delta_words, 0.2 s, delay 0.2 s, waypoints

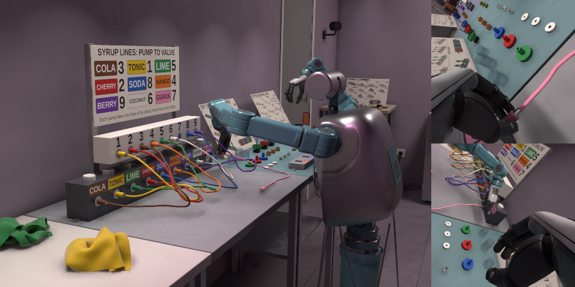R 392 232 2475, -15 98 -12, -87 -19 -45, 25, tips 15 27 124, 24 67 126, 7 67 125. L 26 434 2176, -21 98 -4, -42 -13 -90, 9, tips 15 -34 124, 23 -58 125, 6 -58 125. Base. Camera 520, 0 18 98, 100 0 0

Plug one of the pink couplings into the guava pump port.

R left 1 tipaway 0 close 1t500500500i500500500 L left 4 down 9 away 4 tipaway 0 close 9t504470487i498514494m499514493 B500500500
